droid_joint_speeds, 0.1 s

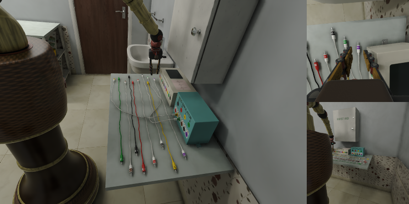R joints -9 64 24 47 7 37 -64, 817 143 80, 14 10 -99, 92 -39 9, 34. Torso joints 381. Base. Camera 207 -769 604, 46 66 -60, 86 -50 11

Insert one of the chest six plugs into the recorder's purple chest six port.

[0.02, 0.19, -0.03, -0.13, 0.01, -0.03, -0.03, 0.86, 0.000, 0.000, 0.000, 0.00]
